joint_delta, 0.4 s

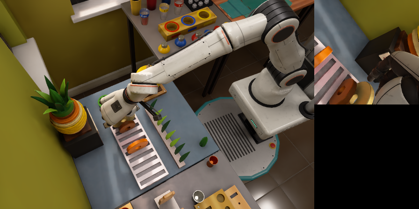R joints 7 30 89 -25 38 -18, 734 -121 96, -16 -32 -93, 98 9 -20, 78, tips 21 -1 177, 21 133 178, 9 62 105, -14 58 94, -30 56 85. Torso joints 461. Base. Camera 793 313 982, -22 -43 -88, -92 39 4

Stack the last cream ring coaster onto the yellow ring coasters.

R500507507500482511489t500504500i500494500m500500500l500500500 B500500500
